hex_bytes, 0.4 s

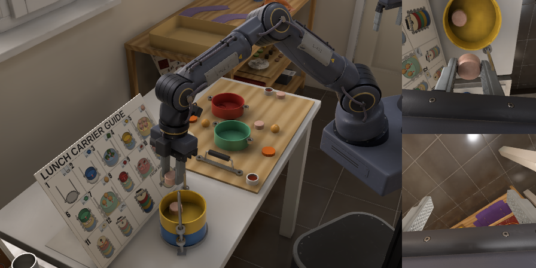R 711 639 1624, 0 100 0, -88 0 -48, 110. L -76 699 815, -7 99 -9, 77 0 -64, 34. Base. Camera 918, -1 58 82, 100 1 0

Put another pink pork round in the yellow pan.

8008008008008008000008787F6BEB800800800BBA800800800
